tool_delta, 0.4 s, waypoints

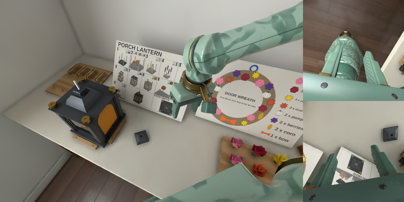R 110 363 251, -2 100 0, -93 -2 -36, 63. L -424 382 2, 1 100 0, 32 -1 95, 40. Base. Head -20 51. Camera 580, 0 78 63, 100 0 0

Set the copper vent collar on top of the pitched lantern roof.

R534399512502500478500 L500500500500500500500 B500500500 E501500
